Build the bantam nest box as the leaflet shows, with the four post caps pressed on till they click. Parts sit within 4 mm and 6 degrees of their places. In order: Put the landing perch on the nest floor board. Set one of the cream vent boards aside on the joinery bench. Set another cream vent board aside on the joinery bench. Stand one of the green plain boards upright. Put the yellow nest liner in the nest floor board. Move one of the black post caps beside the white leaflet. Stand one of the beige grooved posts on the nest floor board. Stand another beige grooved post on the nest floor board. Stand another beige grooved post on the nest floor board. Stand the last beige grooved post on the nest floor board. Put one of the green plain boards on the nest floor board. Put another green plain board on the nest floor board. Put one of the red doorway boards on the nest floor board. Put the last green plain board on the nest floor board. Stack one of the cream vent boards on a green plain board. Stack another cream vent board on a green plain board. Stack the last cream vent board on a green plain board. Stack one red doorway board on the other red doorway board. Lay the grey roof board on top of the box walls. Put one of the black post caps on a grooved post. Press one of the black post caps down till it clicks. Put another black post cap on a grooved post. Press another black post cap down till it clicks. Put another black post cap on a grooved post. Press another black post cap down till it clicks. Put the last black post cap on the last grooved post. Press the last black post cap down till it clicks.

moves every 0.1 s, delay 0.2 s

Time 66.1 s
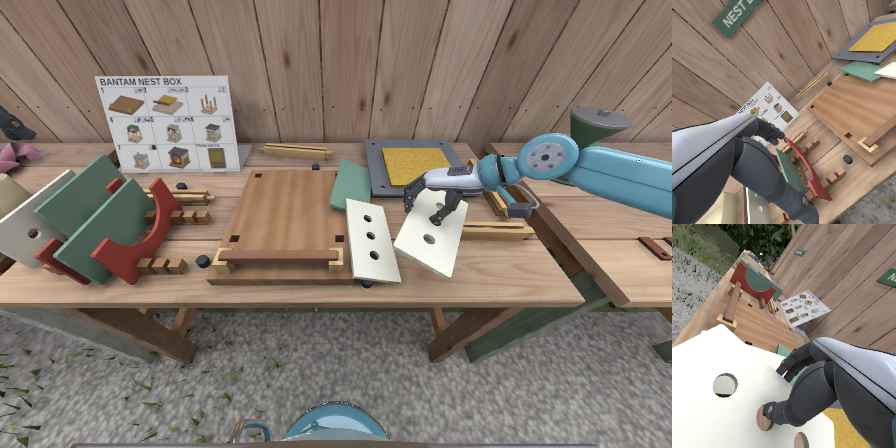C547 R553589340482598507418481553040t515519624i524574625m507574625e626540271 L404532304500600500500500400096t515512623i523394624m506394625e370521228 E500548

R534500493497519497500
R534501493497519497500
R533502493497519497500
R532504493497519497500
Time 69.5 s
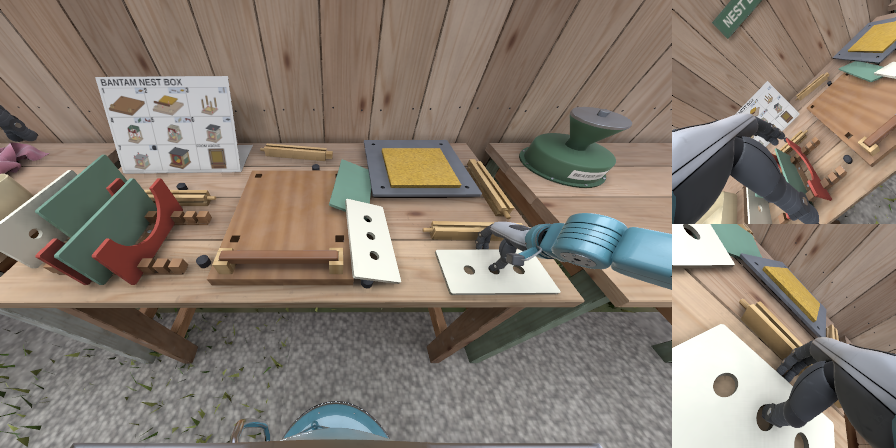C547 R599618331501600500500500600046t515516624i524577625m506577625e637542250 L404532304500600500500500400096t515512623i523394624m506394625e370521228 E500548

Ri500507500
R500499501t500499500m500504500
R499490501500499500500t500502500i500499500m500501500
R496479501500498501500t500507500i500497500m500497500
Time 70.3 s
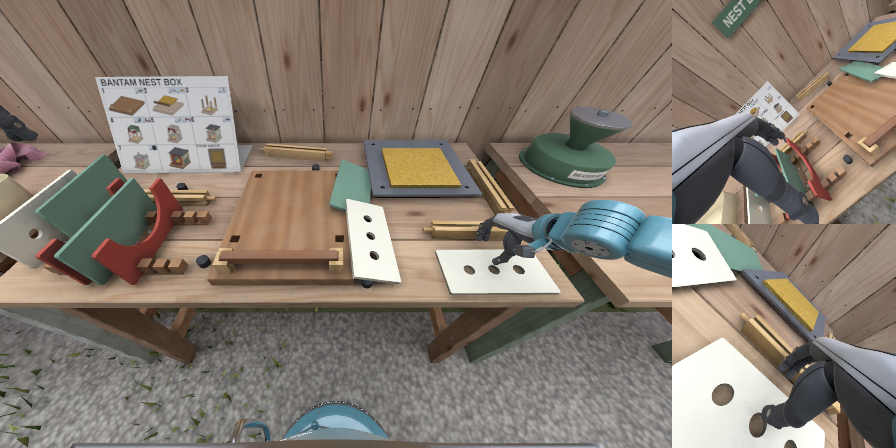C547 R596610331500600501494499600048t516518624i523582625m506580625e637541248 L404532304500600500500500400096t515512623i523394624m506394625e370521228 E500548

R471495504503482503500
R470496504503482503500t500495500
R470496504503482503500
R470495504503481504500e494497516
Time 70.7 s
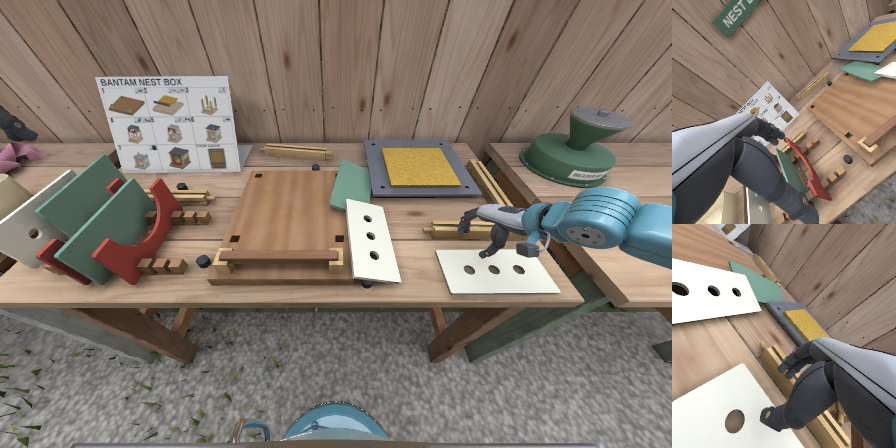C547 R584605333496600505469494595056t515511624i524582625m506583625e636541251 L404532304500600500500500400096t515512623i523394624m506394625e370521228 E500548

R471495505503481504500
R471495505503482503500
R471496504503482503500
R470496504503482503500
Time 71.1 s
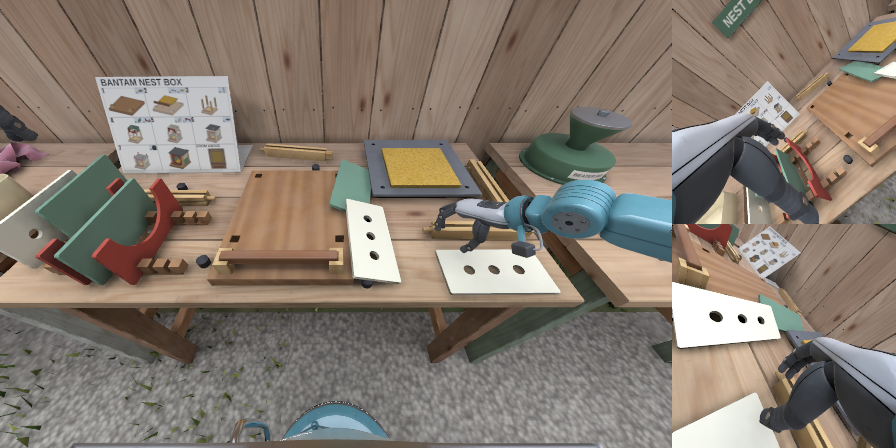C547 R571603335489599507445488583057t515511624i524583625m506583625e634540257 L404532304500600500500500400096t515512623i523394624m506394625e370521228 E500548

R471495505503482503500
R471495505503481503500
R470495505503481503500
R470496504503482503500
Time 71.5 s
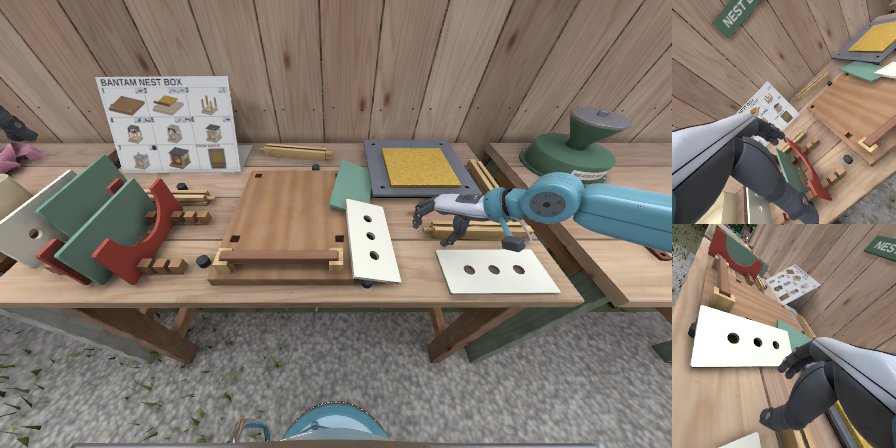C547 R559601337483598507426482565057t515511624i524583625m506583625e631541265 L404532304500600500500500400096t515512623i523394624m506394625e370521228 E500548

R470496504503482503500
R471496504503481503500
R471495505504481504500e482510521
R470495505504482504500e480508522
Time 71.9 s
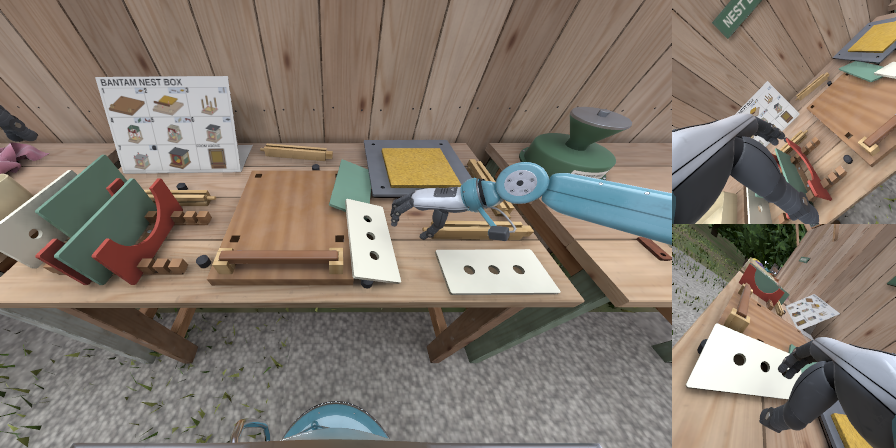C547 R546599339477597506413477543057t515511624i524583625m506583625e625544273 L404532304500600500500500400096t515512623i523394624m506394625e370521228 E500548

R470496505503482503500
R471496505503482502500
R471499505503483503500
R472501505503484503500
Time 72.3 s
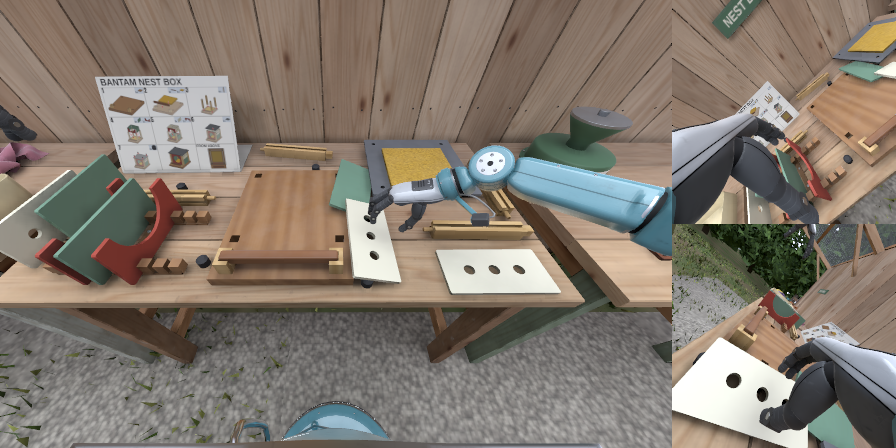C547 R533597341471596504406471517057t515511624i524583625m506583625e616548282 L404532304500600500500500400096t515512623i523394624m506394625e370521228 E500548

R477507503502488502500
R484511502502493501500
R492509501
R498504500500499500500
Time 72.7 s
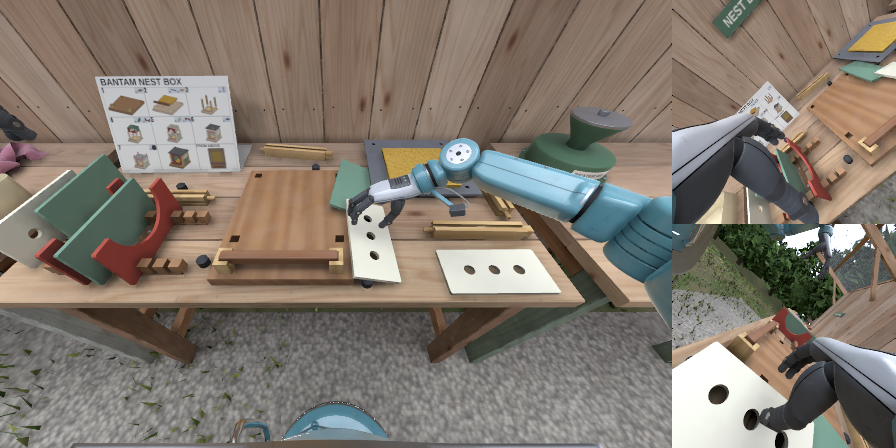C547 R522599342467595501406467496057t515511624i524583625m506583625e605553290 L404532304500600500500500400096t515512623i523394624m506394625e370521228 E500548

R500500500
hold
hold
R498506501
R497512502
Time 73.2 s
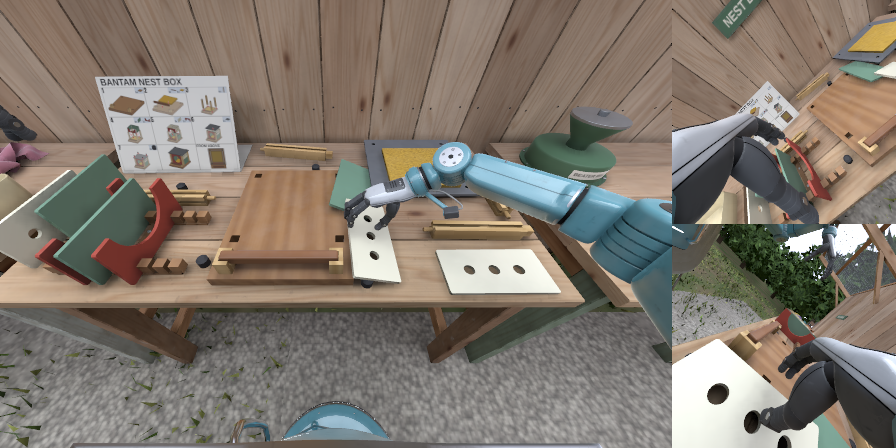C547 R521600342467594500406467495057t515511624i524583625m506583625e603554291 L404532304500600500500500400096t515512623i523394624m506394625e370521228 E500548

R495517501e494506502
R494517501e494506501
R495515501e494506501
R496513500500501500500
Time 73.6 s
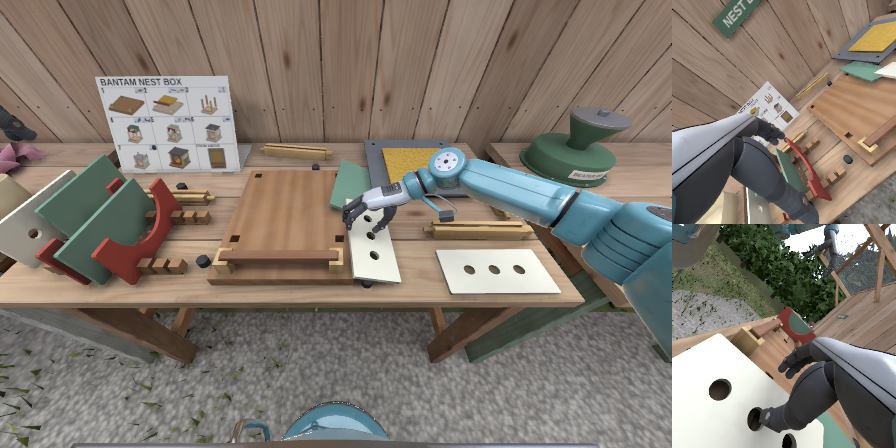C547 R520604343467594500406467495057t515511624i524583625m506583625e601556292 L404532304500600500500500400096t515512623i523394624m506394625e370521228 E500548

R498508500
R499503500
hold
Rt500503500i500497500m500497500
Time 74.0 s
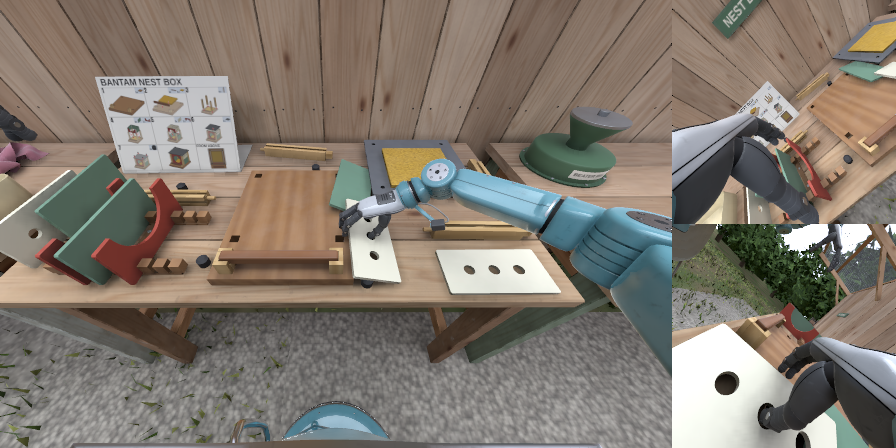C547 R518610343467594500406467495057t515511624i524583625m506583625e599559292 L404532304500600500500500400096t515512623i523394624m506394625e370521228 E500548

Rt500509500i500492500m500492500
Rt500513500i500488500m500488500
Rt500511500i500488500m500488500
Rt500499500i500497500m500498500
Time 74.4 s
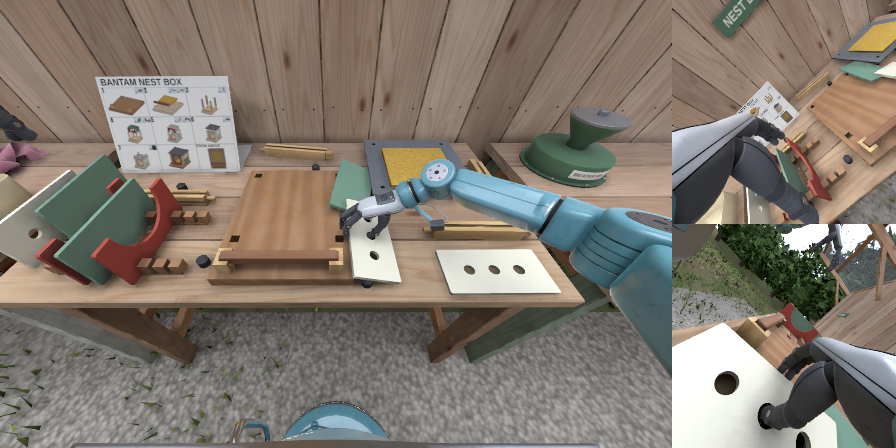C547 R518610343467594501406467495047t515516624i524577625m506578625e599559292 L404532304500600500500500400096t515512623i523394624m506394625e370521228 E500548

Rt500508499m500499499
Rt501518497i499495499m500496498
Rt502523495i499492498m500492497
Ri499491498
Rt501522495i499487497m499488497
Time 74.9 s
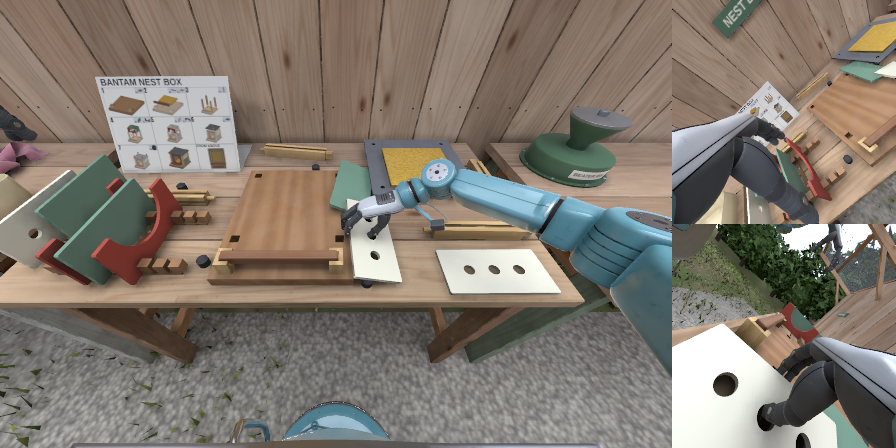C547 R518610343467594501406467495042t515518625i524574626m506575625e599559292 L404532304500600500500500400096t515512623i523394624m506394625e370521228 E500548

R500499500
R500493500
R500486500i499488498m500489497
R500477500
R500470500
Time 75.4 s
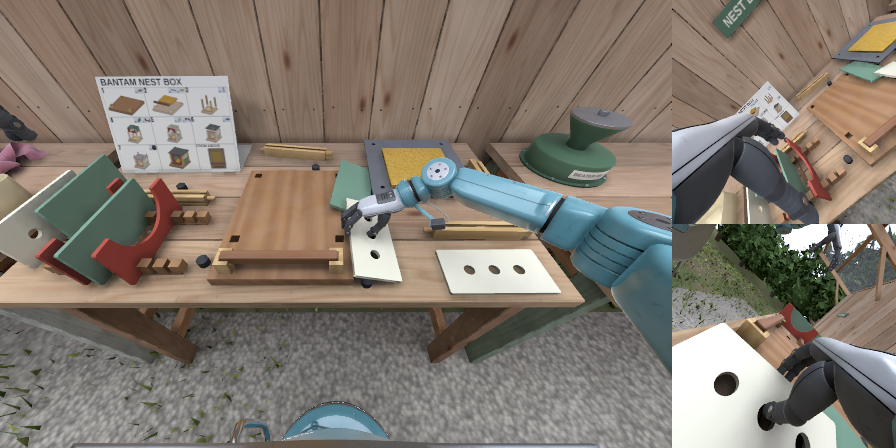C547 R518608343467594501406467495040t515519624i524574625m506574625e599558292 L404532304500600500500500400096t515512623i523394624m506394625e370521228 E500548

R500464500
R500463500e505480502
R500468500e504481502
R500477500e502487501
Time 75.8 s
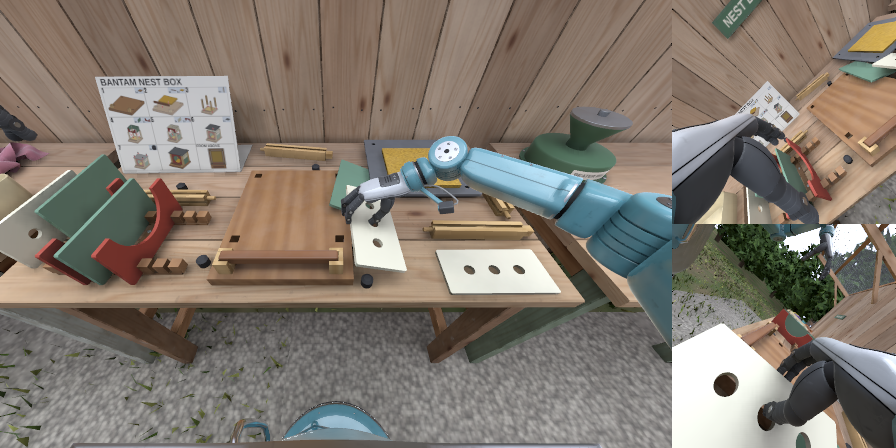C547 R518595343467594501406467496040t515519625i524574626m506574625e601553293 L404532304500600500500500400096t515512623i523394624m506394625e370521228 E500548

R500488500e501494500
R500495500e500497500
hold
hold
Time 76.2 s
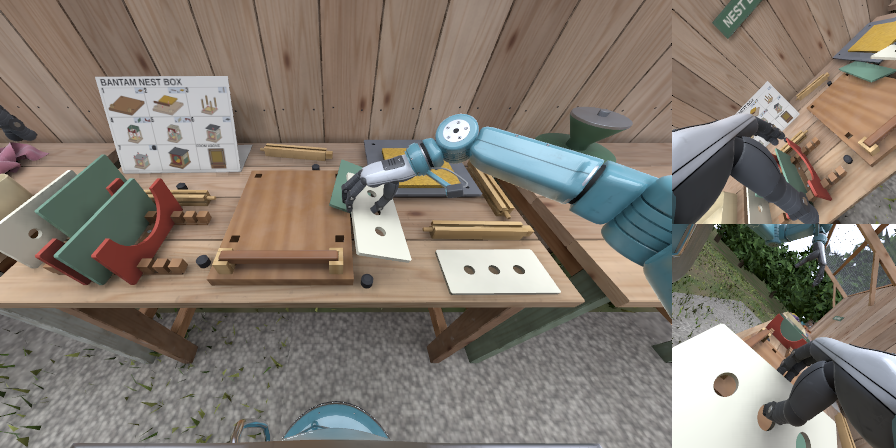C547 R518587343467594501406467495040t515519625i524574626m506574625e603547293 L404532304500600500500500400096t515512623i523394624m506394625e370521228 E500548

hold
hold
R505506498500500497500
R510513496500501494500
R517522494500502490500
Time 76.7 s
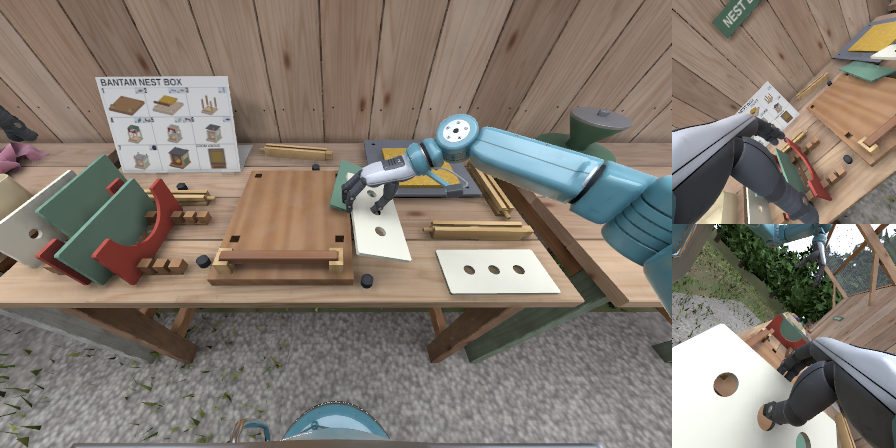C547 R518587343467594501406467495040t515519624i524574626m506574625e602547293 L404532304500600500500500400096t515512623i523394624m506394625e370521228 E500548

R521528493499502486500
R523532491499502485500
R522532492499502485500e506495497
R519532493500502488500e504497498
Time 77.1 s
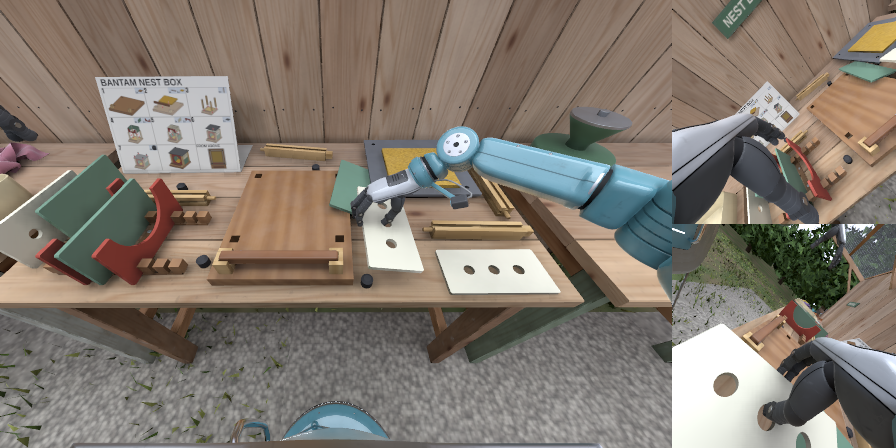C547 R526598340483598500402483498040t515519625i524574626m506574625e605547292 L404532304500600500500500400096t515512623i523394624m506394625e370521228 E500548

R515530495500502490500e501501499
R509525496500501494500e499505500
R504520498500500497500e498506501
R501511500
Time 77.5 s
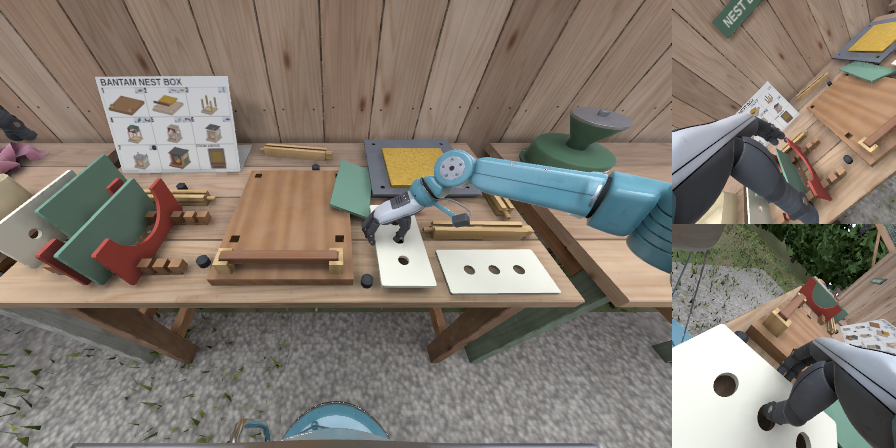C547 R534611337499600500400499501040t515519625i524574626m506574625e607546290 L404532304500600500500500400096t515512623i523394624m506394625e370521228 E500548

R500503500500500499500
R500499500t503522495
hold
hold
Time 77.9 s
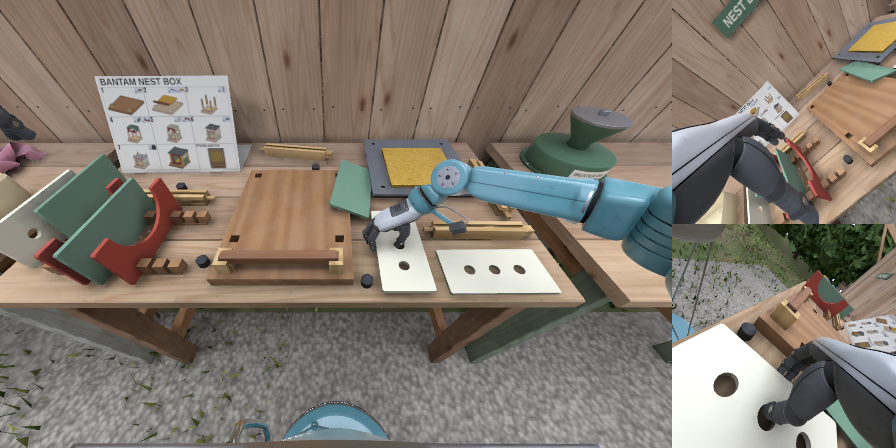C547 R535615337501600500400501501040t515519625i524574626m506574625e606548291 L404532304500600500500500400096t515512623i523394624m506394625e370521228 E500548

R500503500
R500506500
R501508500
R501507500
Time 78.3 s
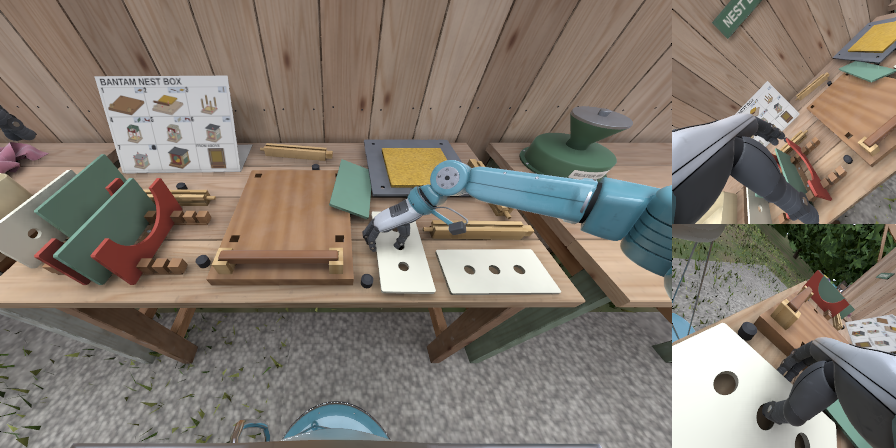C547 R535616337501600500400501501040t516519625i524574626m506574625e606548291 L404532304500600500500500400096t515512623i523394624m506394625e370521228 E500548

hold
hold
hold
R500503500t500511498i499494499m500495499
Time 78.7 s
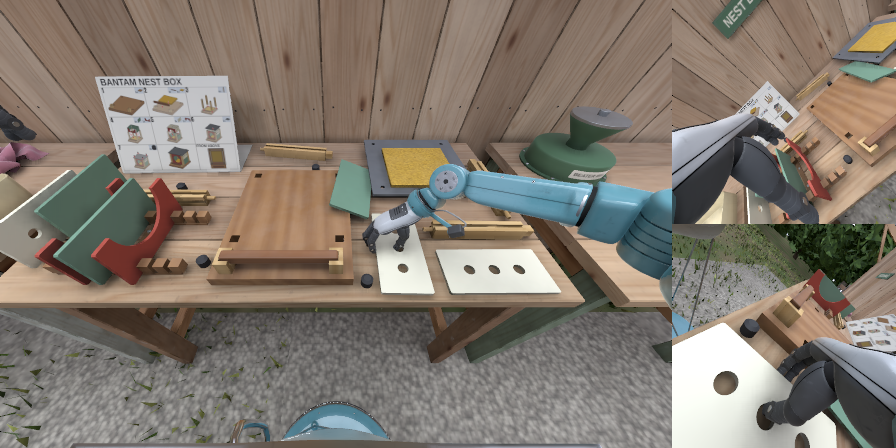C547 R535617337500600500400500501040t516519625i524574625m506574625e606549291 L404532304500600500500500400096t515512623i523394624m506394625e370521228 E500548

Rt500501500i500500501m500499500
Rt500499500i500501500m500501500
Rt500499500i500503500m500502500
Ri500504500m500503500
Rt500499500i500504500m500504500
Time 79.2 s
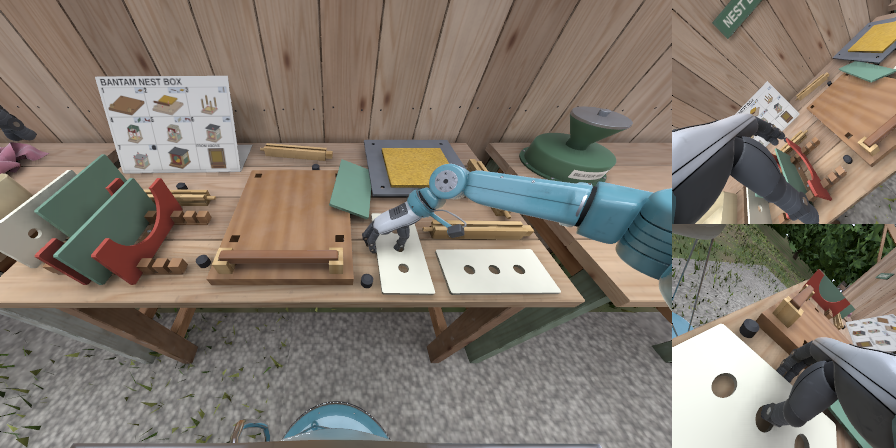C547 R535617337500600500400500501043t516516625i524574626m507575625e606549291 L404532304500600500500500400096t515512623i523394624m506394625e370521228 E500548

Rt500493500i500510500m500509500
Rt499492500i500511500m500510500
Rt499493499i500511500m500509500
Rt499497499
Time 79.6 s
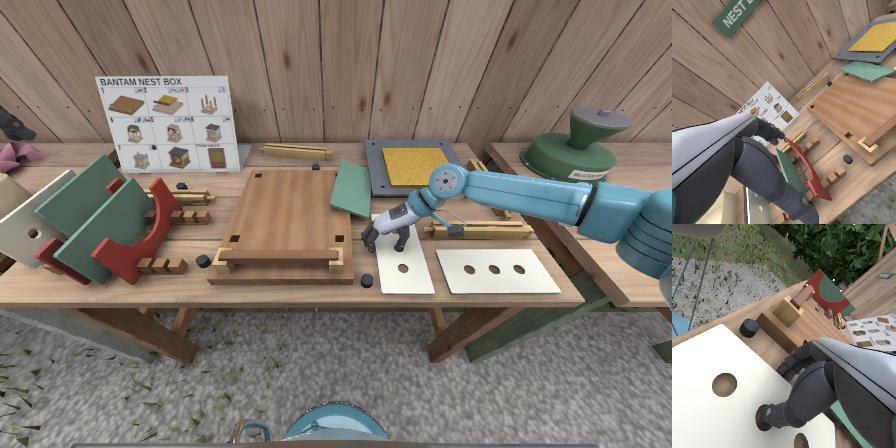C547 R535617337500600500400500501052t516513625i524579625m507581625e606549291 L404532304500600500500500400096t515512623i523394624m506394625e370521228 E500548

R500498499t500501500
R500491499
R500480500t500502500i500499500m500499500
R500471500i500496500m500496500
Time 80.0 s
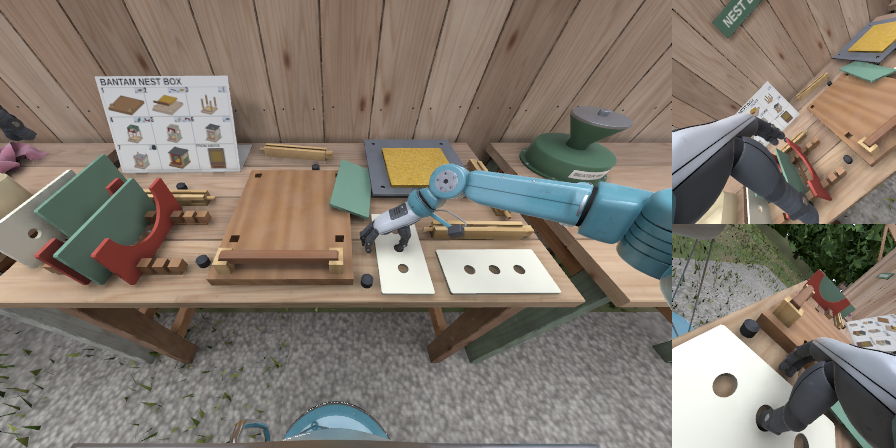C547 R535617337500600500400500501064t515509624i524587625m507587625e606549291 L404532304500600500500500400096t515512623i523394624m506394625e370521228 E500548

R500466500t500501500i500496500e504481499
R501465500i500497500e504481499
R500468500e503484499
R500476500e502489499
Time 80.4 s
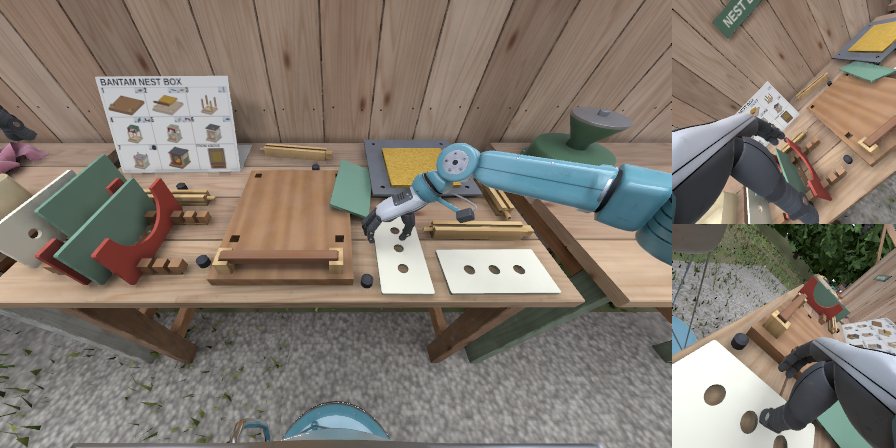C547 R535605337501600501400501501059t515510624i524584625m507584625e607544290 L404532304500600500500500400096t515512623i523394624m506394625e370521228 E500548

R500485500e500493500
R500493500
hold
hold
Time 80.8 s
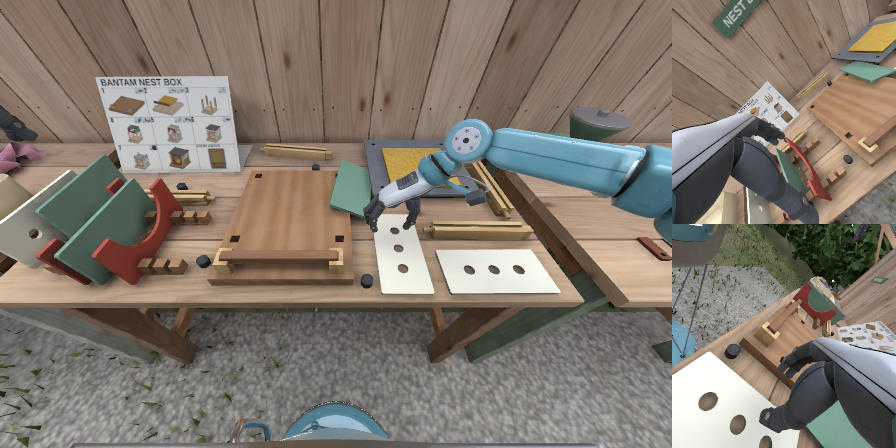C547 R535596337501600500400501501058t515511624i524583625m507584625e608539290 L404532304500600500500500400096t515512623i523394624m506394625e370521228 E500548

hold
B504499497
B514497487
B528495474
B541492462
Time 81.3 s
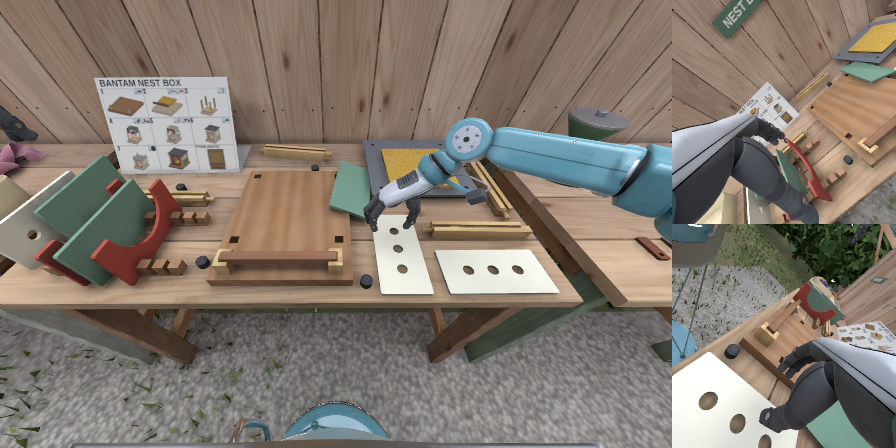C547 R535596338501600501400501501058t515511624i524583625m507584625e608539291 L404532304500600500500500400096t515512623i523394624m506394625e370522227 E500548

B551489453
B556488447
B557488446
B554488449
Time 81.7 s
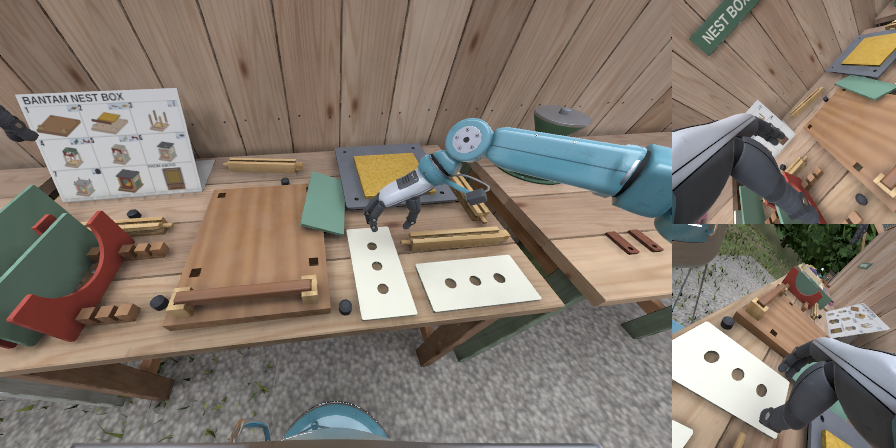C547 R535596337501600500400501501058t515511624i524583625m507584625e607539289 L404532304500600500500500400096t515512623i523394624m506394625e369522222 E500548

B547490456
B536493466
B522495479
R499499497500500500500
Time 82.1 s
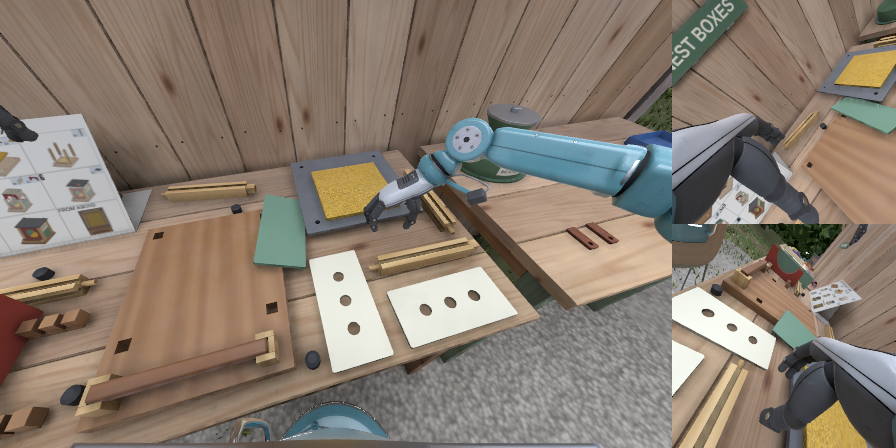C548 R535596337501600500400501501058t515511624i524583625m507584625e607539289 L404532304500600499500499400096t515512623i523394624m506394625e369521223 E500548

hold
R499499498
hold
hold
